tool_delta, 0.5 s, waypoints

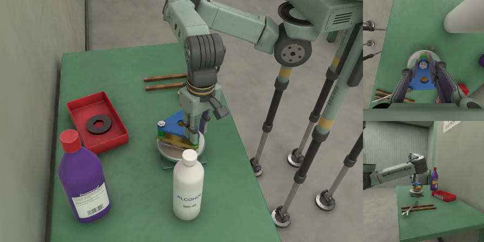R 53 676 596, 0 100 0, -79 0 -61, 27. Base. Camera 816, 1 73 68, 100 -2 0

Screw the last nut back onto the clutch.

R497495500500500377500 B500500500
